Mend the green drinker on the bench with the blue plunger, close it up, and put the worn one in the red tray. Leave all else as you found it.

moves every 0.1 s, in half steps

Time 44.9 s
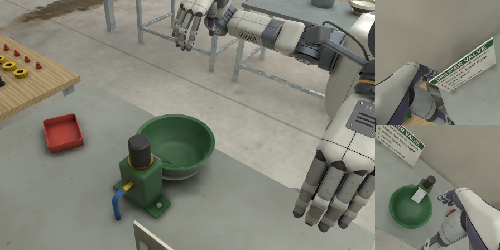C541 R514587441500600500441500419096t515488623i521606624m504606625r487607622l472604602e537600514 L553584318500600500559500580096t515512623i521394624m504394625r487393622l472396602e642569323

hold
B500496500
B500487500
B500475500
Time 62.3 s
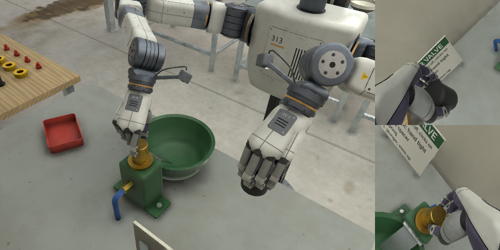C541 R478633384500600501480501402018t516528623i514578623m506545563r490542557l478541551e461583487 L540608345500600500572500569047t515486624i521424626m504424626r487432622l472430610e639577346

R495498491496476499500e499504504
hold
Lt500475495m502511497r500502500
Rt504546474i510442471m500500499r499501500
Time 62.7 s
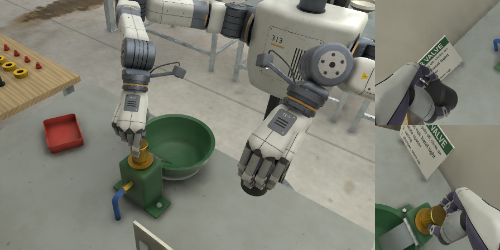C541 R478633384500600500490500400018t516528623i514578623m506545563r490542556l478542551e461584488 L540609345500600500572500569047t515486624i521424626m504424626r487432622l472430610e639577346

R496498489t501540480i508447477m500501499r499501499
R498498486498496501500t500533485i507453483m500501498l500501499 Lr500500499
R498498488500468500500t499527490i505460489r500501498
R499500490500436500500t501521493i503469493m500500498l500501499
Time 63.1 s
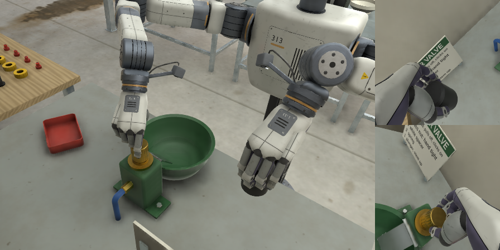C541 R478633383500600501499501400021t511524623i516574624m506546561r490543555l478543550e461584487 L540609345500600500572500569047t515486624i521424626m504423626r487431621l472430610e639577346

R496500495498418501500t502516496i502479496m500501498 Lr501502500
R496500499498408501500t502511498i502490499m500500499r500501499
R497502499500402500500t503508499i500494499m500500501r500500501l500499500
R497502499500396500500t502510499i500491499m500499503l501499501
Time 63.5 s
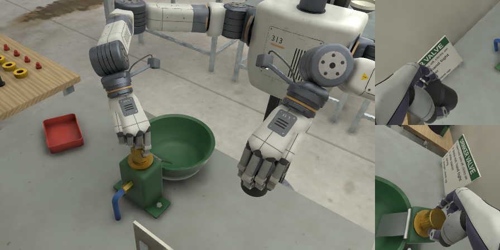C541 R478633382500600501557501418024t513521624i516573625m506546560r490544554l478543549e462591481 L540609345500600500572500570047t515486624i521424626m504423626r488432622l472430610e639577346

R499502498500390500500t502515497i501486497r500499502l501499502
R499502498500386500500t501523494i502477494m500499502l501499502
R499502498499402498500t501521495i502479495l500500501e534500403 Le500500500
R500502500499478498500t500507499i501493499m500500499r500500499l500500499
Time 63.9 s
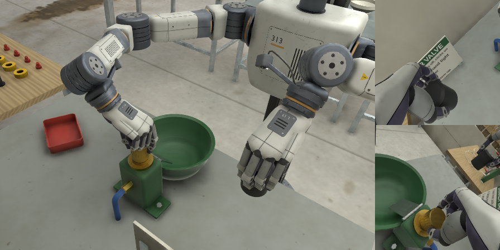C541 R478633382500600500598500480022t515522624i515573625m506545563r490543556l478542551e467594462 L540609345500600500572500569047t515486624i521424626m504423626r488432622l472430610e638577346

R500502500501560502500t500498500i501502500
R498502501501604502500t499497500i500505500e470496600
R498502501500614500500t500496500i499505500
R500498500499608498500e485470583
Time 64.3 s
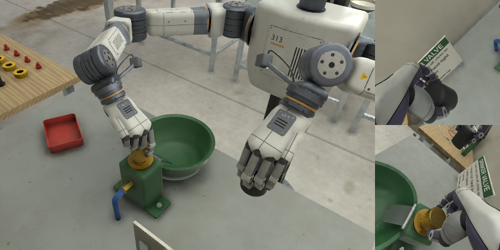C541 R477633382499600501570501429028t514518624i516577625m506545562r490543555l478542550e462592477 L540608345500600500572500569047t515486624i521424626m504423626r488432622l472430610e639576346

R502498499497600499500t500497500i500501500m500500501
R502498499498592501500t501498500m500499505r500500503l500499503e498456547
R502498499498586501500t501499500m500500507r500497505l501497504
R500498500497588499500m500501507r500498507l500499505
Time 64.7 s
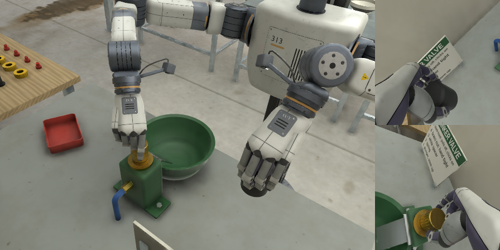C541 R478633382499600500511501401031t514516624i516578625m506544566r490542558l478540552e461584487 L540609345500600500572500569047t515486624i521424626m504423626r488432622l472430610e639577346

R502500499499588498500m500500506r500499504l501499503e507462489
R502500499500588500500i499500500m500499505r500500502
R501500497500594500500r500500502l501500502
R499500498500604500500m500499503l500500502e516472434
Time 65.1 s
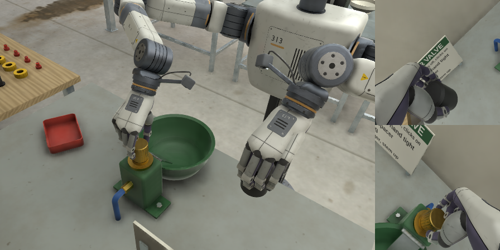C541 R478633382500600500449500414030t515516624i515578625m506544573r490541562l478540556e463578482 L540609345500600500572500569047t515486624i521424626m504423626r488432622l472430610e639577346

R497500499500612500500r500500502
R499498498500616500500r500500502l500500502e533476401
R502500499502616499500r500500502
R500500500503618501500r500500502e544492397
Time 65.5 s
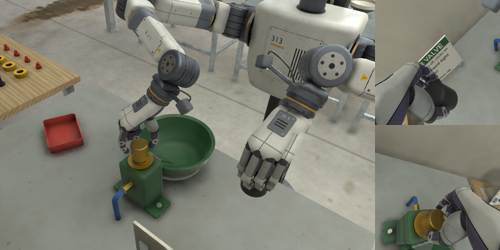C541 R478633382500600499405500468030t515516624i515578625m506543574r490540564l478540558e469573464 L540609345500600500572500569047t515486624i521424626m504423626r488432622l472430610e638577346

R502504499504616499500t500505500i500495500l501499501e556474402
R502502499502616499500e569454408
R502498499502588499500t500505500i500495500
R502496499500506500500t500501500 Lt502475495r500501500
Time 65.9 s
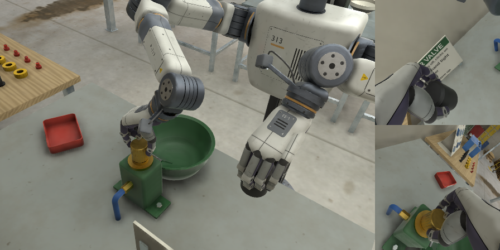C541 R478633382500600500412500548025t514519624i515574625m506543574r490540566l479539559e481568447 L540609345500600500572500569047t515486624i521424626m504423626r488432622l472430610e638576346

R499500503500426500500t502519496i503480495m500500498r500500499l500501499
R499500504500390500500t504538486i506461485m500500497r500500497l500500498e460482578
R501500504500386500500t505548478i508454477m500500497l501500497
R500498500500384500500t503545481i506459481m500500497r500500497l501500497e458500596
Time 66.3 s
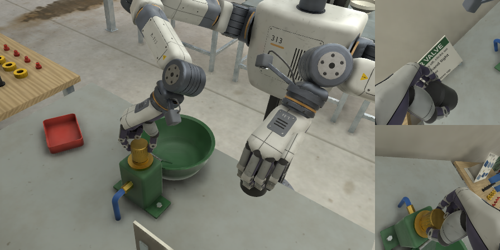C541 R478633382500600500400500491021t517521624i515571625m506543572r490540564l479539557e474565460 L540609345500600500572500569047t515486624i521424626m504424626r488432622l472430610e639577346

R500500500500384500500t502541483i506461483m500500497r500500497
R498500501500384500500t501535487i505466487m500500497r500500497l500500498e463522598
R496500501500386500500t500527492i503473492m500500497r500500497l500500498
R496500501499398498500t499519495i502481495m500500497r500500497l500500498
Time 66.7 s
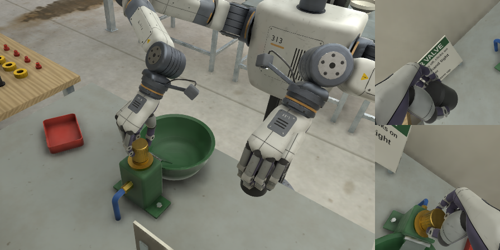C541 R478633382500600501439501421021t517521624i516572625m506543568r490540560l479539554e466569479 L540609345500600500572500569047t515486624i521424626m504424626r488432622l472430610e639577346

R496500501497408499500t498514497i501486497m500500497l500501498e484530554
R496500501497414499500t497509498i502490498m500500497r500501497l500501498
R496500501498416501500t497507499i501493499m500500497
R496500499499420498500t497508499i501492499m500501498l500501499e489550504
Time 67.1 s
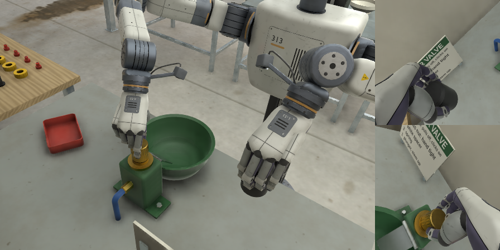C541 R478633382499600500498500400023t516520624i515573625m506544564r491541557l479540552e463576487 L540609345500600500572500569047t515486624i521424626m504424626r488432622l472430610e639577346

R496500499499418498500t498515497i502486497r499502500l500501500e488572489
R496500499499412498500t499524494i503478494m500501500e492584469
R496500499500404500500t499526493i503476493r499502499l500501500e500576448
R495500497499396498500t499525493
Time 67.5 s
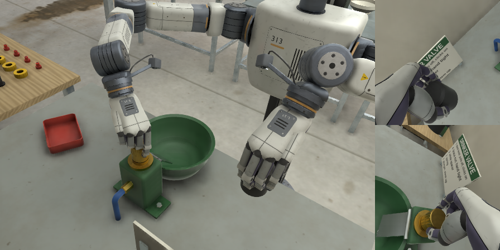C541 R478633382499600500557501418022t516521624i516572625m506545564r490543557l478541552e461590481 L540609345500600500572500569047t515486624i521424626m504424626r488432622l472430610e638577346

R495500497499388498500t499523494m500500499
R497500497499386498500t498522494i502477494l500500499e531506389
R497500497499404498500t498515497i501484497
R497500497502486499500t500505499i501495499m500500501l501500500e506490481
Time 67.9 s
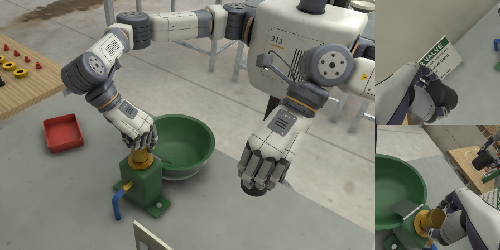C541 R478632382500600500598500480022t517521624i515573625m506545563r490543556l478542551e467593462 L540609345500600500572500569047t515486624i521424626m504424626r488432622l472430610e638577346

R497500497502566499500t500499500i501501500m500500501l500500501
R497500499500608500500t499497500i500503500e470486602
R498500501497616499500t500496500i500504500
R500500500497604499500e486470580
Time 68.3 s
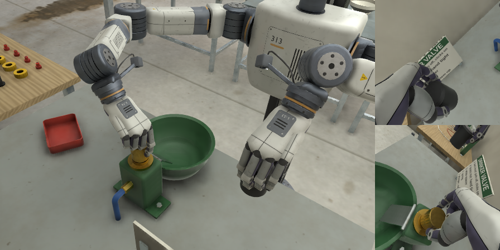C541 R477633382499600501576501435026t516519624i516576626m506545564r490543556l478542552e462591478 L540609345500600500572500569047t515486624i521424626m504424626r488432622l472430610e639577346

R502498499499596498500 Lt500475495i498515497r499500500
R502498499499590498500t499498500m500499504r500500503l500500501
R502500499498588501500t499499500m500500506r500498506l501498505
R502500499498586501500i499500500m500500506r500499504l501499503e505460509
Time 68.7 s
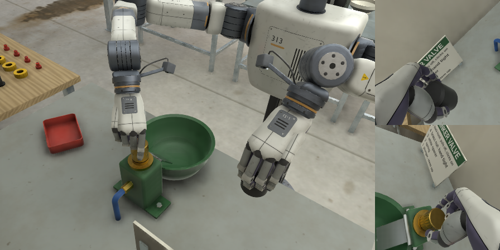C541 R478633382500600500510500401030t516516624i516578625m506544567r490543559l478541553e461584487 L540609345500600500572500569047t515486624i521424626m504423626r487431622l472430610e639577346

R502500499499588498500t499500500m500500506r500498506l501498505e509454489
R500500500499588498500m500499505r500498503l501499504
R499500498500588500500r500498503l501499503e512468458
R499500498500600500500r500500502
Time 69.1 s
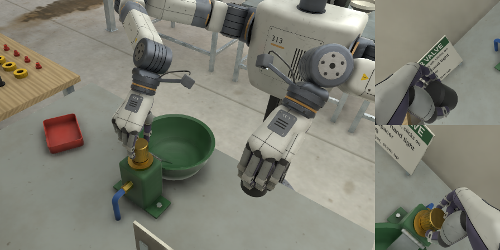C541 R478633382500600500450500413030t515516624i515578625m506543574r490540564l479539559e463576483 L540609345500600500572500569047t515486624i521424626m504423626r487431622l472430610e639577346

R499498498500610500500l500500501e527468414
R499500498500614500500
R500500500503618501500r500500501
R502502499502618499500e544494395
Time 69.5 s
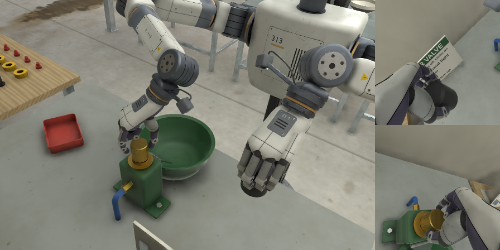C541 R477632382500600499403500476030t515516624i515578625m506543574r490540566l478539559e470571465 L540609345500600500572500569047t515486624i521424626m504423626r487431622l472430610e639577346

R502502499502616499500t499505500i500495500e553484403
R503502501502616499500e565466409
R502500499502606499500t500505500i500495500e565466422
R502496499502566499500t501506499i501494499
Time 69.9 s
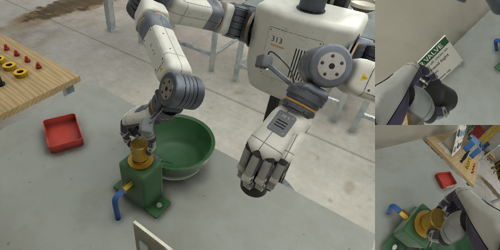C541 R478633382500600500416500554025t514519625i515574626m506543574r490540566l478539560e482566447 L540609345500600500572500569047t515486624i521424626m504423626r487431622l472430610e638577346

Rt503526493i504474492m500500498r500500498l501500498
R501500502500504500500t505541484i507458482m500500497r500500497
Rt505544481i506456479m500500497l501501497
Ri506458481m500500497r500500497
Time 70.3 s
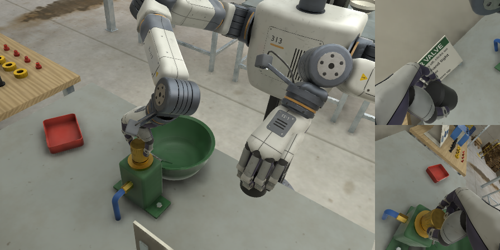C541 R478633382499600500422500563021t516522624i515572625m506543571r490540563l479539557e483566445 L540609345500600500572500569047t515486624i521424626m504423626r487431622l472430610e639577346

R501500502500488500500t503537486i506463485m500500497r500500497l501500498
R501500502499448498500t502529491i504469490m500500497l500500498e485480532
R499500503499408498500t500521495i503476494m500500497r500500497l500500498
R501500502500390500500t499516496i502481496m500500497l500500498
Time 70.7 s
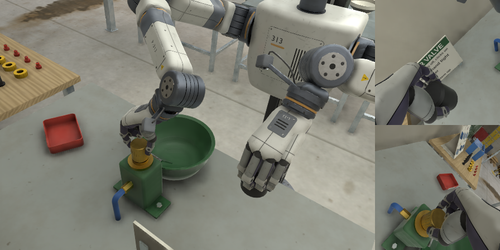C541 R478633382500600500406500534021t516522624i516572625m506543568r490540561l479540555e480563451 L540609345500600500572500569047t515486624i521424626m504423626r487431622l472430610e639577346

R499500503500384500500t499512497i501486497m500500497r500501497l500501498e457488588
R498500501500382500500t498509498i501490498m500500497r500501497l500501498
R499500503500384500500t498507499i502492499m500501498l500501498
R499500503500384500500t498510498i502491498r500501499e459524600
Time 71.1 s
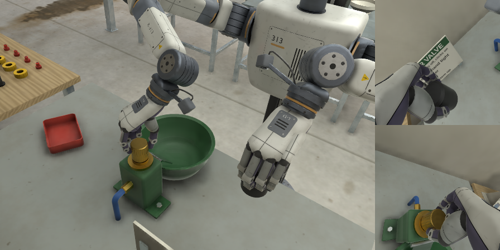C541 R478632382500600501412501453023t516520624i515572625m506544564r490541557l478541552e471563469 L540609345500600500572500569047t515486624i521424626m504423626r487431622l472430610e639576346

R499500503498386501500t498517497i502484497r500502499
R499500503498398501500t499523494i503478494m500501500
R496500501497412499500t499528492i503473492e482530554
R496500499499416498500t499525493i503474492m500501499l500501499
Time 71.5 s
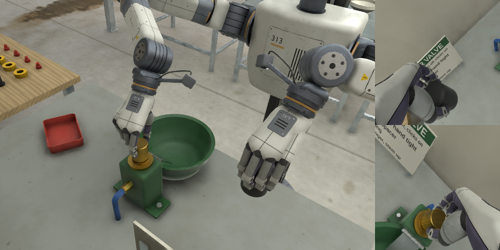C541 R478632382500600501466500406022t516521624i516572625m506545564r490543556l478541552e465569484 L540609345500600500572500569047t515486624i521424626m504423626r487431622l472430610e639577346

R496500499499420498500t499523494i502476493
R496500499498422501500t499521495i503479494e484558509
R494500500498422501500t499518496i503482496e484578495
R493500498499416498500t498515497i503486497e488592475
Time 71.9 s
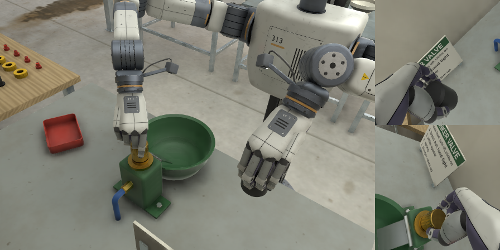C541 R478632382499600500523500403023t516521624i515572625m506545563r490543556l478542551e462580486 L540609345500600500572500569047t515486624i521424626m504423626r487431622l472430610e639577346

R493500498501408497500t498513497i502487497e496584455 Lm502512496r501500500
R496500499499400498500t497513497i501488497
R496502499499392498500t497514497i501486497
R495500497499384498500t497518496i501481495
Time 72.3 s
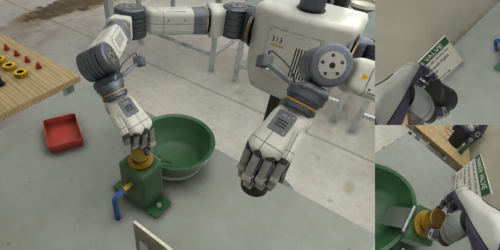C541 R478632383499600500580500441023t516521624i516573625m506545563r490543556l478542551e463593474 L540609345500600500572500569047t515486624i521424626m504424625r488431622l472430610e639576346

R497500497502388499500t498520495i502479494e537494387 Le498500501
R499500496502456499500t499508499i501491499
R498500494500546500500t500499500i501501500e486488540
R497500499500602500500t499497500i500504500
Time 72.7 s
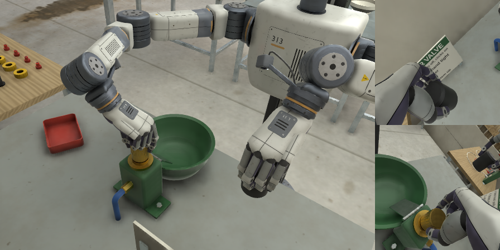C541 R478632382499600500594501467024t517520625i516573625m506545563r490543556l478542551e465592466 L540609345500600500572500569047t515486624i521424626m504424625r488431622l472430610e638577346

R496500501499616498500t500496500i500505500
R500500500499610498500e483476590
R502500499497598499500i500501500e492462566
R502498499497590499500t499499500m500499505r500499502l501498503
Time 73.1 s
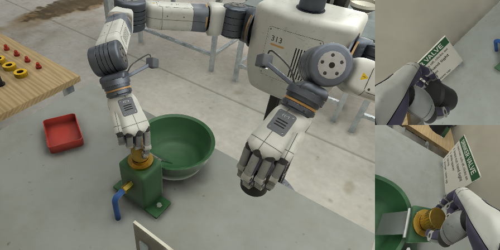C541 R478632382500600501552501414030t516516624i516578625m506545563r490543556l478542551e461587483 L540608345500600500572500569047t515486624i521424626m504424625r488431622l472430610e639576346

R500500500497586499500i499500500m500498507r500498506l500499503
R500500500499584498500m500498507r500499504l501498506e506460511
R502500499500584500500m500500506r500499503l500500504e509452495
R502498499500584500500m500500505r500500502l500499502
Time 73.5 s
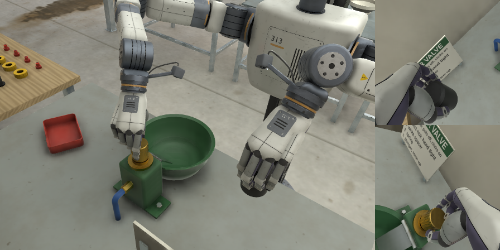C541 R478633382500600500485500401030t515516624i515578625m506543571r490541561l478540556e462578487 L540609345500600500572500569047t515486624i521424626m504424625r488431622l472430610e639577346

R501498497500586500500l500500502e512464465
R499500498500596500500r500500502
R497500499500606500500r500500502e523468423
R499500498500614500500r500500502l501500501
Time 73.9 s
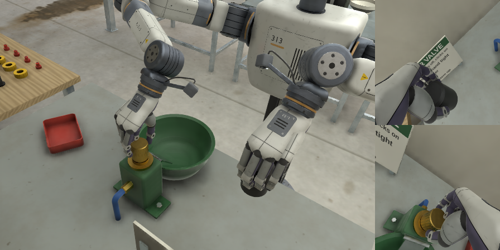C541 R478632382500600500434500425030t515516624i515578625m506543574r490541563l478540558e466572477 L540609345500600500572500569047t515486624i521424626m504424625r488431622l472430610e639577346

R499500498502618499500r500500502e538478397
R502502499502616499500l500500501
R500500500503616501500t500503500i500498500r500499502l500499501e546498401
R503502501502616499500t500505500i500495500e556486406
